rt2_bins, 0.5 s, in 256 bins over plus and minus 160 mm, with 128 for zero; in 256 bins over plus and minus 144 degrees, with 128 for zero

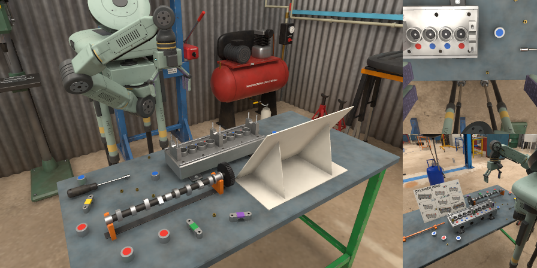R 532 32 340, 0 0 -100, -2 -100 0, 114. Base. Camera 1382 -326 652, -77 43 -47, 50 86 -3

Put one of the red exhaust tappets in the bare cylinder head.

0 149 68 97 128 128 121 50 128 128 128
